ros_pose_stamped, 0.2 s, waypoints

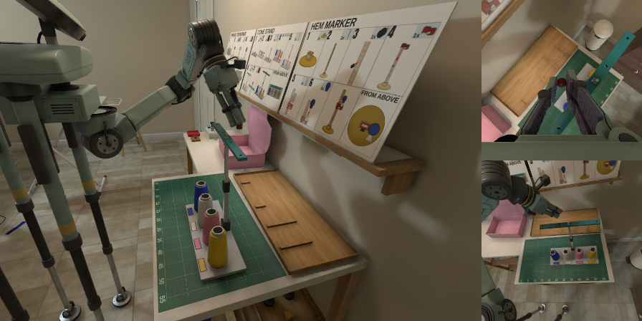R 646 -258 366, 31 -39 -87, -78 -63 0, 16. Base. Camera 442 -892 549, 29 85 -43, 95 -31 4
pose: {position: {x: 0.6456, y: -0.2576, z: 0.3661}, orientation: {x: 0.872, y: -0.416, z: 0.232, w: 0.112}}
gripper: {position: 0.0157}
base: {forward: 0.0000, left: 0.0000, turn_left: 0.000}

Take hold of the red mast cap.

pose: {position: {x: 0.6154, y: -0.2909, z: 0.3761}, orientation: {x: 0.830, y: -0.495, z: 0.223, w: 0.129}}
gripper: {position: 0.0003}
base: {forward: -0.0001, left: -0.0001, turn_left: 0.000}
